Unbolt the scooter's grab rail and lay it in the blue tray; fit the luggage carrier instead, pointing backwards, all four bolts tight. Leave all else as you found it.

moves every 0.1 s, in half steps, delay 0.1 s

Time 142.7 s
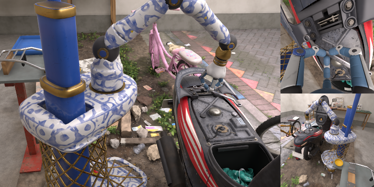C529 R584655537486598513573519434011t500488630i513506633m487506633e529545516

R486498481500534500500
R484498479500536500500
R484500479500536500500
R484498479500538500500
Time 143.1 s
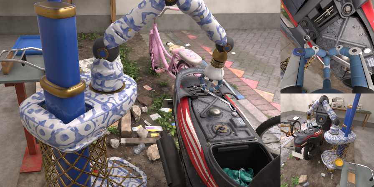C529 R581655533490598516554519418011t500488630i513506633m487506633e525542515

R484498479500536500500
R484498479500536500500
R486500481498536501500
R486500481498536501500e484488490
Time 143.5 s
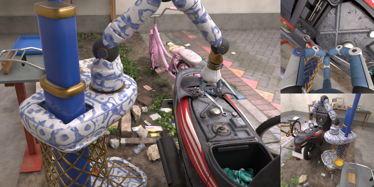C529 R578655529495598518529519406011t500488630i513506633m487506633e521539514

R484502482500534500500e484488490
R486506481502530499500
R487516482503524500500
R490528485506516500500
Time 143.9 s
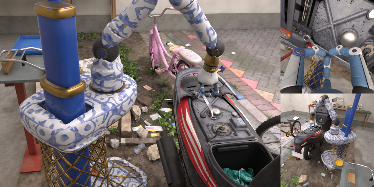C529 R575657525499598520505520402011t500488630i513506633m487506633e519537512

R491538489508508501500
R495540491507504499500
R496536493506502500500
R495526494506500500500
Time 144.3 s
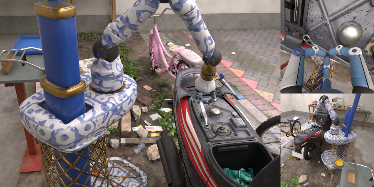C529 R573665523500597525499525403011t500488630i513506633m487506633e523542507

R497516497
hold
R500502500
hold
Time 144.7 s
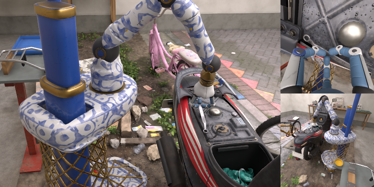C529 R573668522500596527499527404011t500488630i513506633m487506633e524543505

hold
hold
R500504500
R500508500
R500510500
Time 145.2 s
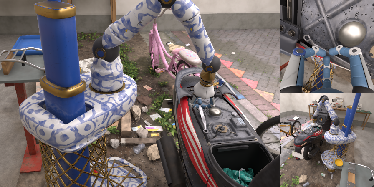C529 R573669522500596527499527404011t500488630i513506633m487506633e525544505

R500508500
R500508500
R500498500
hold
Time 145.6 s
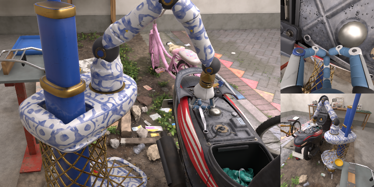C529 R573670522500596527499527404011t500488630i513505632m488505633e525544505

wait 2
R500500500
hold
Rm505499497
Rt500497501i498501498m502501498
Rt500493502i503504500m497504500
Rt500491502i506505500m494505500
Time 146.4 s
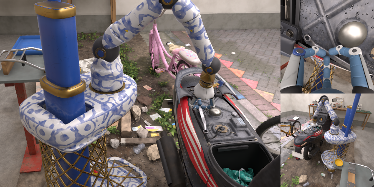C529 R573670522500596527499527404012t500487631i513506632m487506632e525544505

Rt500492502i506505500m493505500
Rt500494501m495503500
Rt500496501
Rm500501500
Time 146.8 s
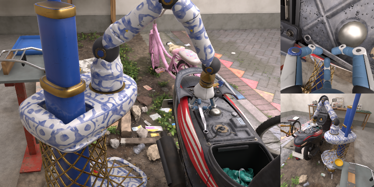C529 R573670522500596527499527404029t500477632i519511632m481511632e525544505

R498498501t500501500
R498492501t500501500
R500484500t500502500
R500472500
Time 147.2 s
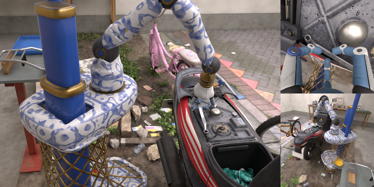C529 R572669522500596527499527404029t500477633i519511632m481512632e524543506

R500462500
R500460500
R500462500
R500470500
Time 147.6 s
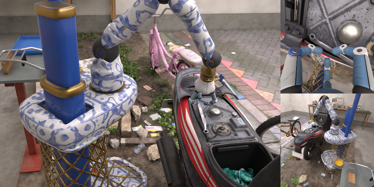C529 R573661522500596527499527404029t500478633i519511632m481512632e519538507

R500480500
hold
hold
hold
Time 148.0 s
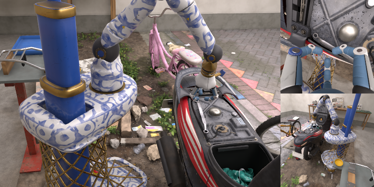C529 R573657522500596527499527404029t500478633i519511632m481512632e518537508

Rt500497503i502501503m497501503
Rt500483512i514508512m485508512
Rt500464515i533519516m466519516
Rt500453511i541523512m459523512
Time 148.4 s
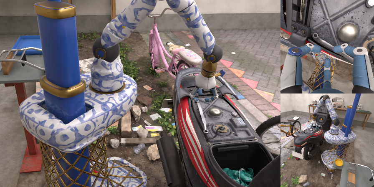C529 R573657522500596527499527404061t500461644i533519644m467519644e518537508

Rt500458502i535520503m465520503
Rt500474498i523513498m477513498
Rt500488498
hold
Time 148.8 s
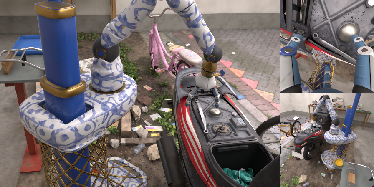C529 R573657522500596527499527404142t500419647i570540647m430540647e518537508

hold
R498498507481512503500
R496496517451530505500t500501500m501500500
R498490531450546506500t500507500i495497500m506497500
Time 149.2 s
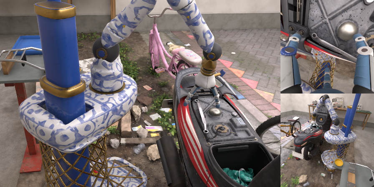C529 R572657523500599512489511401142t500418647i571541647m429541647e518535518

R501486541473554502500t500512500i490494500m510494500
R499486548492558499500t500511499m509495499
R496488559497560500500t500509499i491495499m508495499
R494494563498558501500t500506499i491495499m509495499e492500539
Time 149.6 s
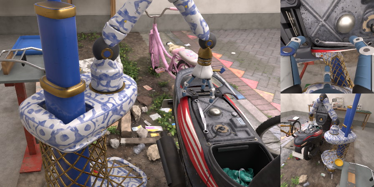C529 R572655533500600500448500414122t500432646i560534647m440535647e515534533

R497502564500558500500t500505501i491495500m510494500
R496506556500554500500t500505500i490494500m511494500
R497508548500550500500t500506500i489494500m511494500
R497508537500536500500t500507500i490494500m511494500
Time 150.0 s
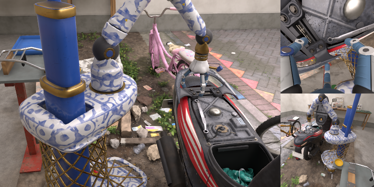C529 R571656546500600500418500442099t500439646i548528647m452528647e514535542

R498506525t500508500i490494500m510494500
R498504513t500509500i490494500m510494500
Rt500509500i490494500m510494500
R500500500t500509500i489494500m510494500
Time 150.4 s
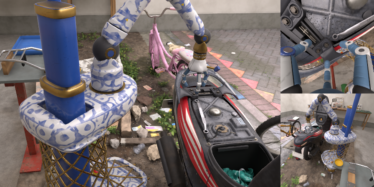C529 R571657549500600500414500448074t500449647i536521647m464521647e514536544

Rt500510500i489494500m510494500
Rt500512500i489494500m510494500
Rt500512500i489494500m510494500
Rt500512500i490494500m510494500
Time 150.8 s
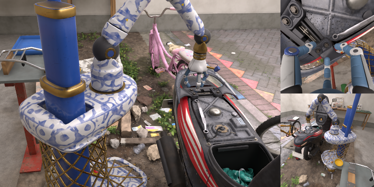C529 R571657549500600500415500448046t500462647i524514647m476514647e514536544

Rt500512500i495497500m505497500
Rt500512500i496498500m504498500
Rt500503499i495497498m504498498
Rt500512495i482490491m518490491
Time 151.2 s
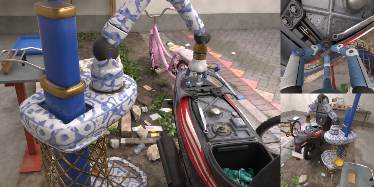C529 R571657549500600500415500448026t500475646i516509646m484510646e514536544

Rt500504500i500500499m501500500
Rt500507498i494496497m506496497
R501504502t500495502i509505504m491505504
R501514502t500499502
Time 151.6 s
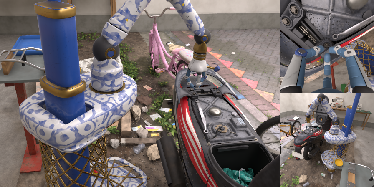C529 R571657549500600500415500448013t500481644i511506644m489506644e515536544

R503522503
R503524503
R501518502
R501508502
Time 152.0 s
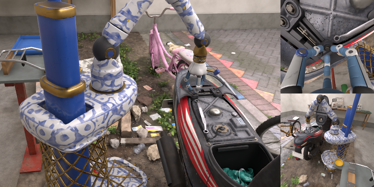C529 R571661550500600500415500448024t500480647i517510646m483510646e517539545

hold
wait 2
R499502498
R500504500
R500506500
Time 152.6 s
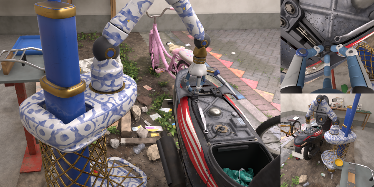C529 R571662550500600500415500448024t500480647i517510646m483510646e518539545

R500508500
R500508500
R500508500
R500506500
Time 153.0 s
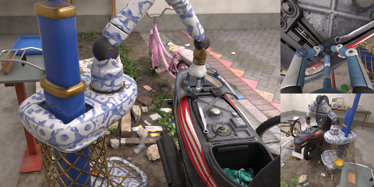C529 R571664550500600500415500448024t500480647i517510646m483510646e519540546

R500506500
R500500500
Rm500500501
hold
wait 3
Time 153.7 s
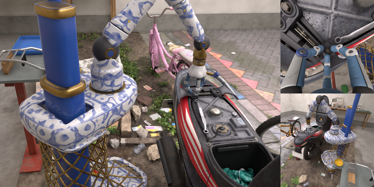C529 R571664550500600500415500448023t500480647i517510646m483509647e519540546

Rt500505500i497499501m503498500
Rt500506500i496498501m504498500
Rt500506500i496498500m505498500
Rt500506500i495497500m505498500
Rt500502499i497498499m503499499
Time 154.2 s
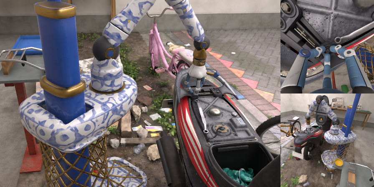C529 R571664550500600500415500448012t500487647i513508647m488507647e519540546

Rt500507497i491495496m508495496
Rt500509495i487493493m512493493
Rt500510495i486492492m513492492
hold
Rm512493493
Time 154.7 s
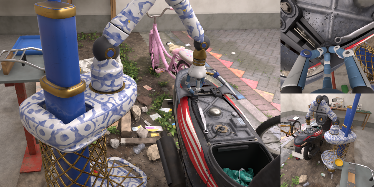C529 R571664550500600500415500448007t500490646i511506646m490506646e519540546

hold
hold
R499500498500450500500
R497500497500402500500
R497498497500384500500
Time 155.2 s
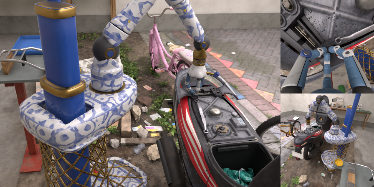C529 R571664550500600500430500428007t500490646i510507646m489505646e520540543

R499498498501380502500m513495493
R499500498501380502500e512498455
R499500498503382500500
R500498497503380500500
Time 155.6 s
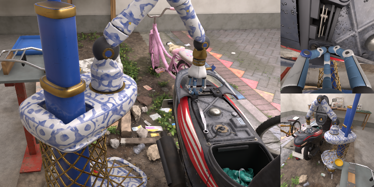C529 R571664550500600500523500403007t500489646i511506646m490505646e522539534

R500500497500382500500
R502500499500382500500
R500498500500380500500e510506457
R502498499503380500500
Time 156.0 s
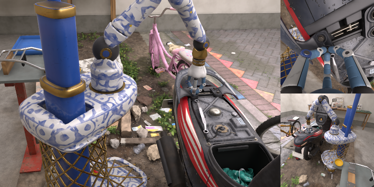C529 R571664549500600499590499457007t500489646i511506646m490505646e524540527

R502500499503380500500
R500500500500382500500
R500498500500382500500
R500498500501382502500
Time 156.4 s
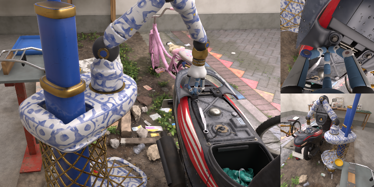C529 R571664549500600500594500534007t500489646i511506646m490505646e525542518

R500500500501380502500e512518455
R501500502502380499500
R500498500502382499500
R500498500500382500500
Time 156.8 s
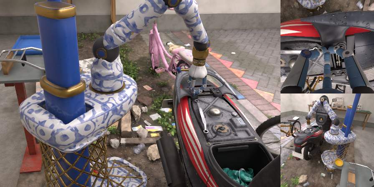C529 R571664549500600500532500595007t500489646i511506646m490505646e528546510

R500500500500382500500e511526458
R500500500500380500500
R500498500500380500500
R500498500500382500500
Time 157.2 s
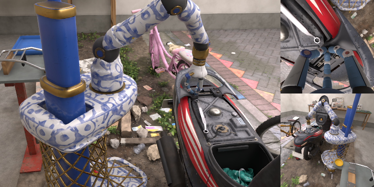C529 R571664549500600500446500584007t500490646i511506646m490506646e530551501

R500498500503380500500e510530460
R500500500503380500500
R500500500500390500500t500505498i494495496m506499497
R500504500499430498500t500499500i497498498m503498498e506522482
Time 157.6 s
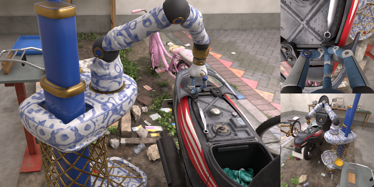C529 R571663549500600500400500502000t500494644i508504645m493505644e532557494

Rt500501500i496498498m504497498
Rt500502499i494497497m505496497
Ri494496496m506496496
R500500500500500500500t500504498i493496495m507495495
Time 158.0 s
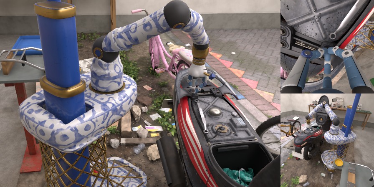C529 R571663549501600500400501491000t500493644i507504644m493505644e532558493

Ri492495495m508494495
Rt500505497i491495494m509494494
hold
R500500500500500500500i491495495
Rt500504498
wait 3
Rt500502499i493496496m507495496
Rt500496501i500500499m500499499
Rt500489503i507504502m493503502
